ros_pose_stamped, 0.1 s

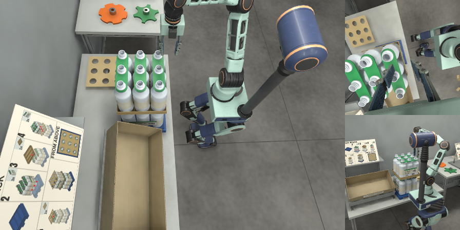R 369 -63 1175, 0 0 -100, -100 0 0, 55. Base. Camera 464 609 1941, -11 -40 -91, -99 6 9
pose: {position: {x: 0.3692, y: -0.0625, z: 1.1751}, orientation: {x: -0.709, y: 0.706, z: 0.002, w: 0.001}}
gripper: {position: 0.0546}
base: {forward: 0.0000, left: 0.0000, turn_left: 0.000}

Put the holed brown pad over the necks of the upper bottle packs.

pose: {position: {x: 0.3689, y: -0.0627, z: 1.1750}, orientation: {x: -0.708, y: 0.706, z: 0.002, w: 0.001}}
base: {forward: -0.0254, left: -0.0292, turn_left: 0.000}
